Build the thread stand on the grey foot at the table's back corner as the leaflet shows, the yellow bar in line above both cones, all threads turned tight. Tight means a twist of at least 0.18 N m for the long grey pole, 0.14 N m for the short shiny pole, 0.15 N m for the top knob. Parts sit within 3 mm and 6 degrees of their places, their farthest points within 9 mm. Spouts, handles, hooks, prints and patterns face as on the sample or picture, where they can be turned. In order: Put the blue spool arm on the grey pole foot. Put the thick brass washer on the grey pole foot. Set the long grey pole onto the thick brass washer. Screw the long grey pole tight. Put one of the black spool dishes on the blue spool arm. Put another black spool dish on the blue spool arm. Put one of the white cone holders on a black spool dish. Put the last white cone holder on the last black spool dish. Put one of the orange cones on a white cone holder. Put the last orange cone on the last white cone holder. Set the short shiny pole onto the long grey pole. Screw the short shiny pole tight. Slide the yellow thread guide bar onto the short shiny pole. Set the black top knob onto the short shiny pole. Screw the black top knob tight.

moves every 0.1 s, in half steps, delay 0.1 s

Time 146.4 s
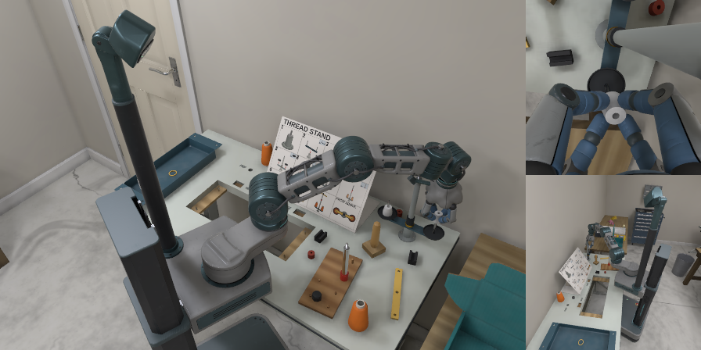C540 R623764500507599514594488531021t500481657i521500657m500521657r481500657e548689483

R500544500
R500548500
R502544500
R500538500
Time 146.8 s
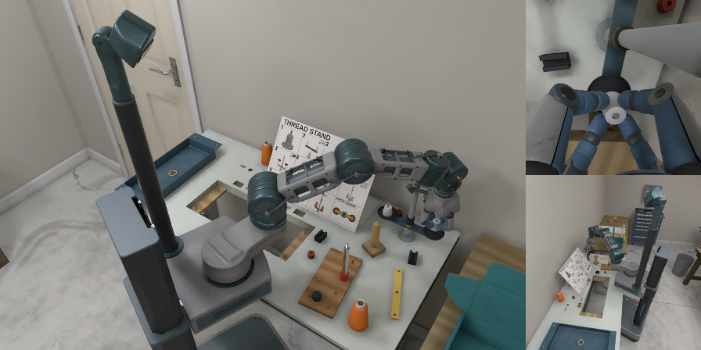C540 R623774500507599514594488531021t500481657i521500657m500521657r481500657e549692484

R500530500
R500518498
hold
Rt500508497
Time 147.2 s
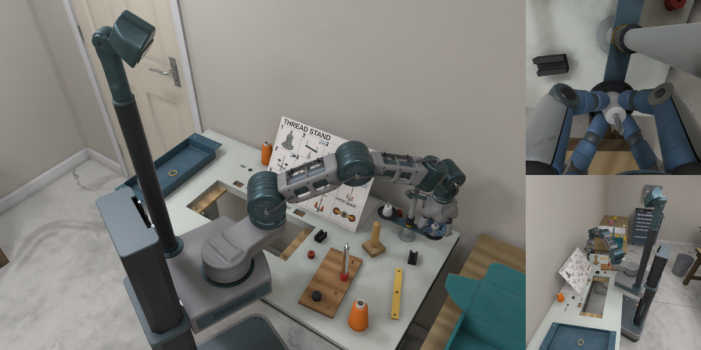C540 R623778500508599514594488531023t500480657i522500657m500522657r480500657e549693484

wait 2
Rt500504498i493500497m500493497r507500497
R500500500t500500499i501500500m500499500r501500500
Rt500498500i502500500m500502500r498500500
R500496498t500496500i504500500m500504500r496500500
R499478496t500489500i510500500m500511500r489500500
R497456493t500477500i523500500m500523500r477500500e491484496
R494430489i519500500m500519500e483474492
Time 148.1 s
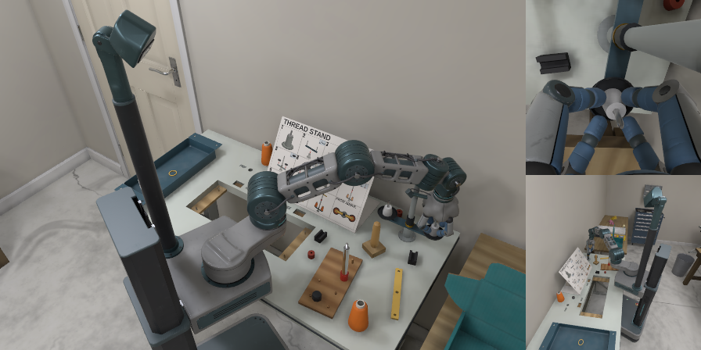C540 R622773499508599514594488531046t500468657i532500658m500533657r469500657e548691484

R493412484500500498500t500488500i512500500m500512500
R493402466503502497500
R488406452506502493500r498500500
R477428452506502489500
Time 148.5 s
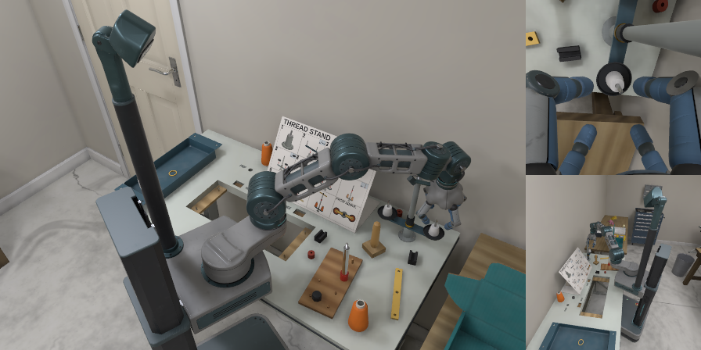C540 R621756494510598515594485530069t500456657i544500658m500544657r456500657e545685481

R465454464507504485500
R447480491510504484500
R426496511510504484500
R409506534510504484500
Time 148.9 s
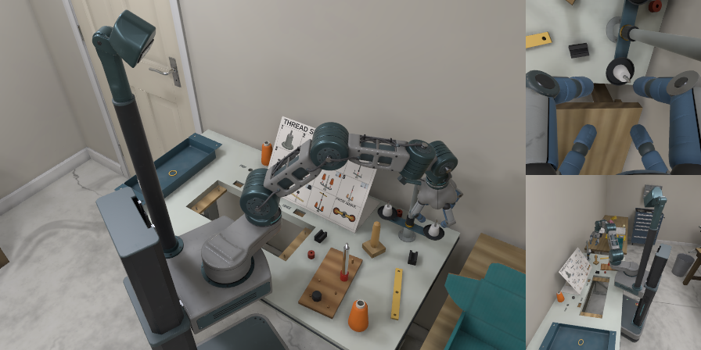C540 R613748489522595521593473527069t500456657i544500658m500544657r456500657e532673479

R399512550511504486500
R397516560512504490500
R400516567512504492500
R401514571511504494500e405476535
